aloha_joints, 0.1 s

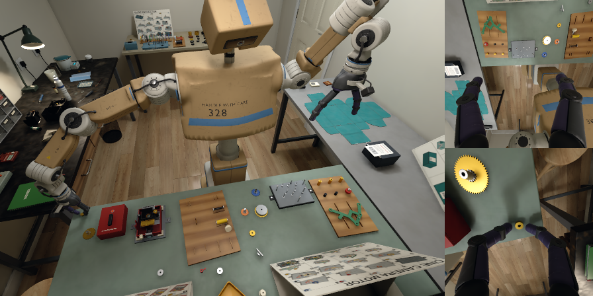R joints 55 78 -96 46 -53 21 174, 201 -712 22, 0 0 -100, -30 -95 0, 23, tips 0 -20 146, 0 19 146. L joints 165 28 -129 105 -84 60 -123, 299 282 478, 0 0 -100, 0 -100 0, 126, tips 0 75 146, 0 -74 147. Torso joints 587. Base. Camera 773 -179 888, -69 13 -71, 20 98 -1
[2.881, 0.490, -2.258, 1.839, -1.468, 1.055, -2.153, 1.00, 0.000, 0.075, 0.146, 0.000, -0.074, 0.147, 0.954, 1.354, -1.679, 0.800, -0.927, 0.373, 3.030, 0.18, 0.000, -0.020, 0.146, 0.000, 0.019, 0.146, 0.587, 0.000, 0.000, 0.000]

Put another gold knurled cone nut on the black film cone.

[2.881, 0.489, -2.259, 1.838, -1.468, 1.055, -2.154, 1.00, 0.000, 0.075, 0.146, 0.000, -0.074, 0.147, 0.923, 1.331, -1.670, 0.769, -0.906, 0.386, 3.033, 0.18, 0.000, -0.019, 0.146, 0.000, 0.019, 0.147, 0.587, 0.000, 0.000, 0.000]
